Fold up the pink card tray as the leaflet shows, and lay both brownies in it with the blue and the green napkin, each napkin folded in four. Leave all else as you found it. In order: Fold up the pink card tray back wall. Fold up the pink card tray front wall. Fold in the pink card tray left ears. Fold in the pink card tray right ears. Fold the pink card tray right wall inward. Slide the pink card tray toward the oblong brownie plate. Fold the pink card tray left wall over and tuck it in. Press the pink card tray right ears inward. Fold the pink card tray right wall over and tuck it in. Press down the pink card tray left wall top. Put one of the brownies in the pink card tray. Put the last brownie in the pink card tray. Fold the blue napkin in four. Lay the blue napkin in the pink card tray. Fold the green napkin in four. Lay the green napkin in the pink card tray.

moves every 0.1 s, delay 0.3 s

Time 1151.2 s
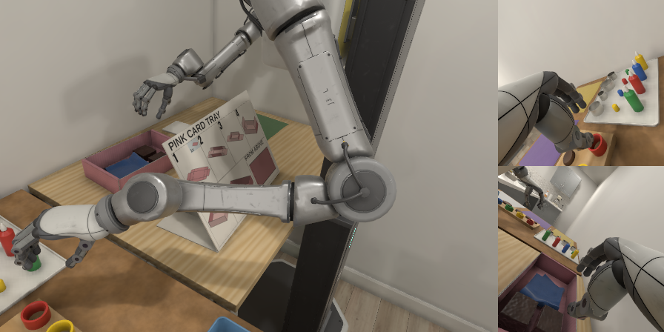C533 R430617503472588463447453430058t513514634i525588635m507588635r488589632e522551583 L421621353458591494590542513044t514480634i525419635m507419635r489418631e552578360

R501501499
hold
hold
hold
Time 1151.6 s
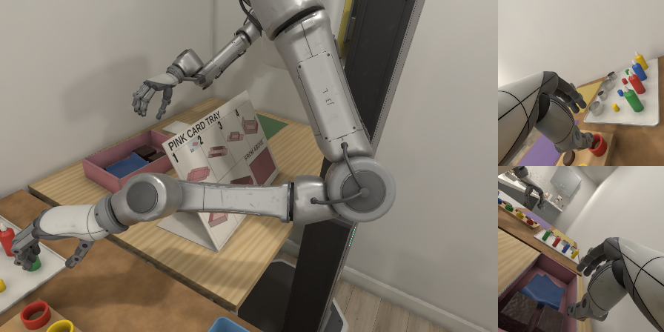C533 R430617503472588463447453430059t512513634i525588635m507589635r488589632e522551583 L421621353458591494590542513044t514480634i525419635m507419635r489418631e552578360

R503499508499506501500
R505500515499513502500
R507501519499515503500
R507501519499515503500
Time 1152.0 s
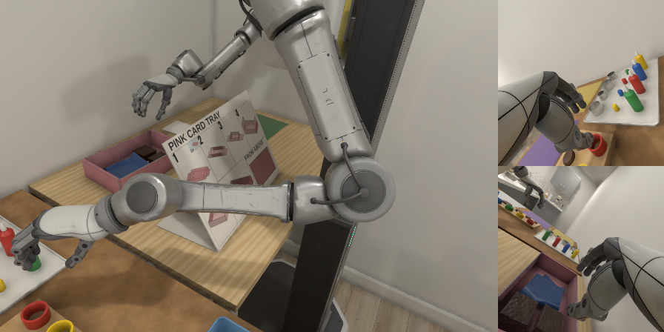C533 R429618503472588463446453430059t512513634i525588635m507589635r488589632e522551583 L421621353458591494590542513044t514480634i525419635m507419635r489418631e552578360

R506501519499515503500
R505501518499515503500
R505501518499515503500
R505501517499515502500
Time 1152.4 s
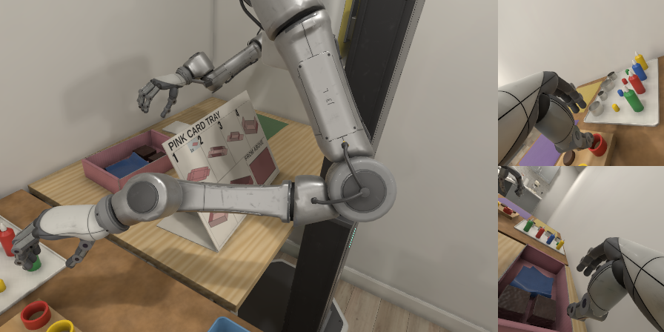C533 R431618510463587468435451442059t512513634i525588635m507589635r488589632e536560583 L422621353458591494590542513044t514480634i525419635m507419635r489418631e552578360

R506501517499515502500
R505501517499515503500
R505502518499515503500
R505502517499515503500
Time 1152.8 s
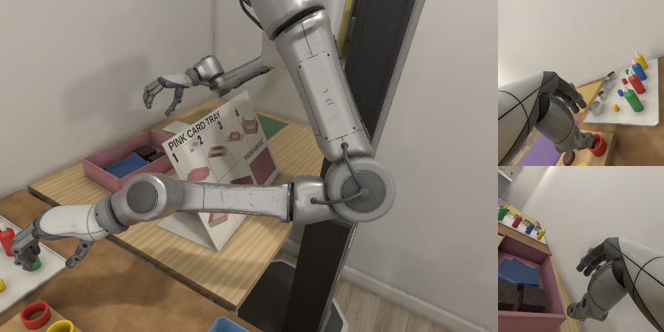C533 R433619519453585476425447460059t512513634i525588635m507589635r488589632e550571578 L421621353458591494590542513044t514480634i525419635m507419635r489418631e552578360

R505501517499515503500
R505501517499515503500
R504501517499516503500
R505502518500516502500
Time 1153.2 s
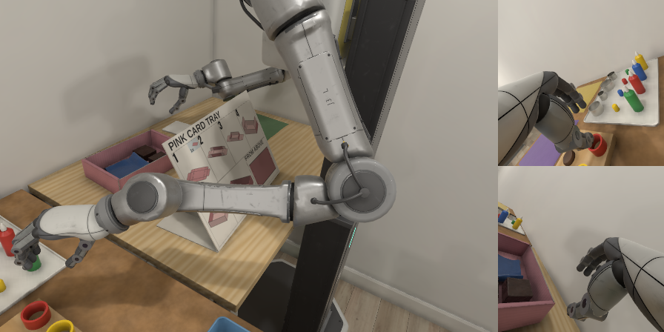C533 R434620527446583486420444478059t512513634i525588635m507589635r488589632e562582568 L421621353458591494590542513044t514480634i525419635m507419635r489418631e552578360

R509505520500515501500
R513508523500514501500
R515510525500514500500
R516510525500514500500
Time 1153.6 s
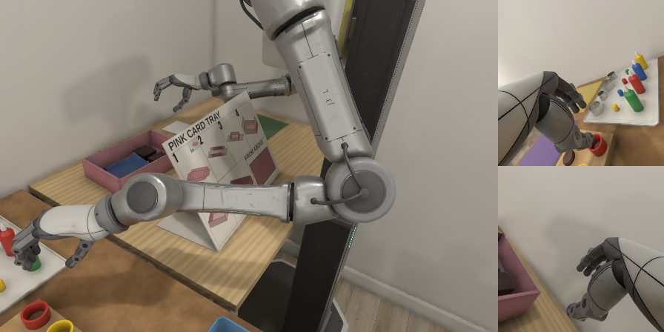C533 R436620535442581497419442497059t512513634i525588635m507589635r488589632e570591553 L421621353458591494590542513044t514480634i525419635m507419635r489418631e552578360

R515510525501514500500
R515510525501514500500
R514510525500514500500
R514510525500514500500
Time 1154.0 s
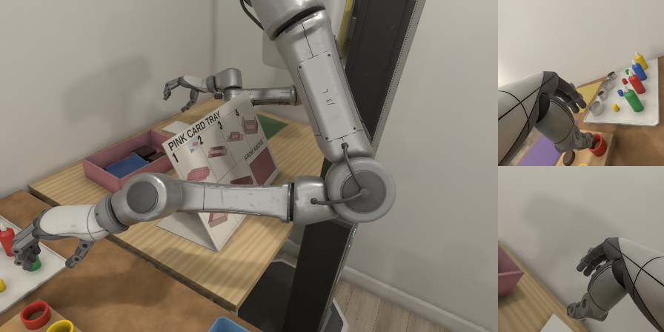C533 R442625547443581508420442513059t512513634i525588635m507589635r488589632e577597540 L422621353458591494590542513044t514480634i525419635m507419635r489418631e552578360

R514510525501514499500e498506467
R513509524501513499500
R508505515500509500500
R503502505
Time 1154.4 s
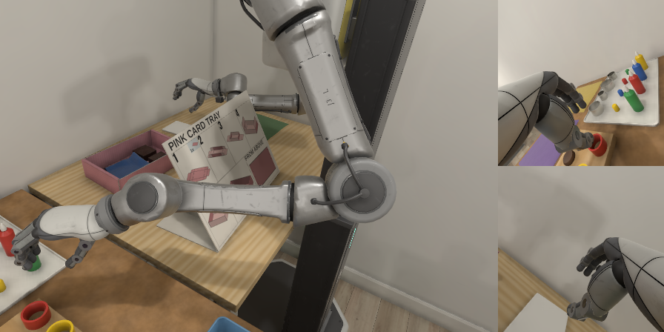C533 R449629558446582520424442529059t512513634i525588635m507589635r488589632e580600525 L422621353458591494590542513044t514480634i525419635m507419635r489418631e552578360

hold
hold
hold
hold
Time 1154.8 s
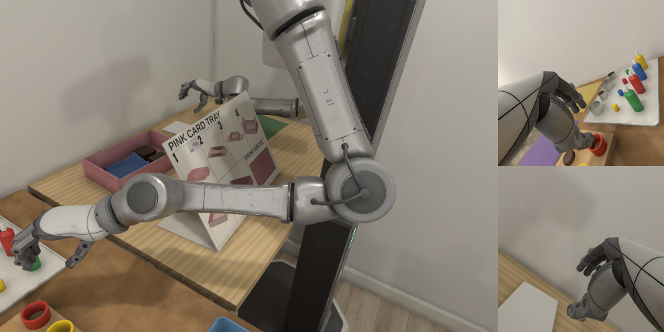C533 R452632563449582525427443537059t512513634i525588635m507589635r488589632e578601516 L421621353458591494590542513044t514480634i525419635m507419635r489418631e552579360

hold
R500498501
hold
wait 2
B498500499
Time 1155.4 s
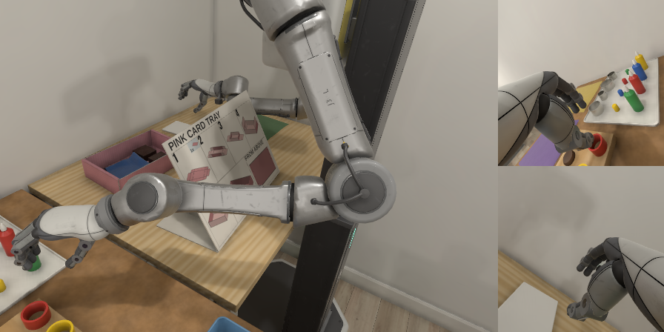C533 R451631563449582525427443537059t512513634i525588635m507589635r488589632e578601516 L421621353458591494590542513044t514480634i525419635m507419635r489418631e552579360

B491498497
B482496494
B472494490
R505498499 B462492487
B453490484
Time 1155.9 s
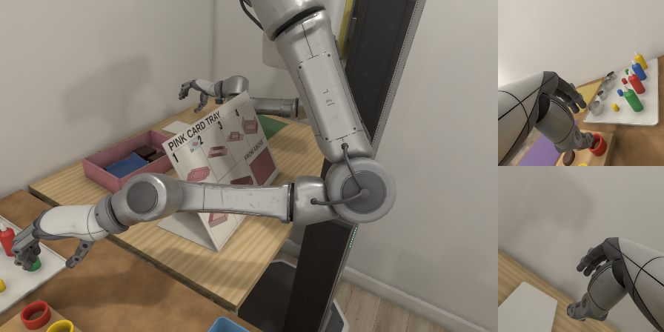C533 R452632563449582526427443537059t512513634i525588635m507589635r488589632e580601516 L422621353459591494590542513044t514480634i525419635m507419635r489418631e553578359

B447489482
B442488479
B437487478
B433486477
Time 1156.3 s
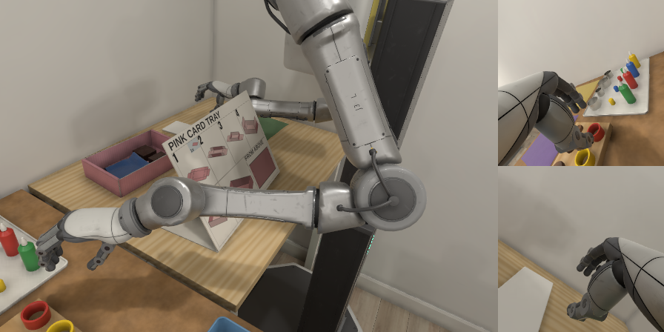C533 R468631562450582527428443539059t512513634i525588635m507589635r488589632e597601509 L431621353458591495590542510044t514480634i525419635m507419635r489418631e564578354

B431486476
B430486475
B432486476
B435487478
